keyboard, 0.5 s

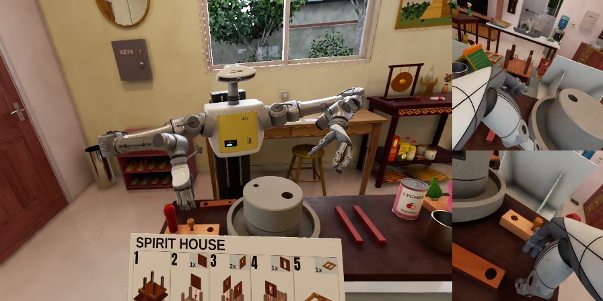R -168 510 686, 16 99 1, 5 0 -100, 48, tips 13 19 134, 25 83 135, 6 83 135, -11 84 131. L 316 356 679, -72 63 -29, -37 0 93, 104, tips 9 11 133, 25 -111 135, 6 -112 135, -11 -113 131. Base. Camera 570, -3 41 91, 100 7 0

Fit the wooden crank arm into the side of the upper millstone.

R> d26 f1 w8 x1
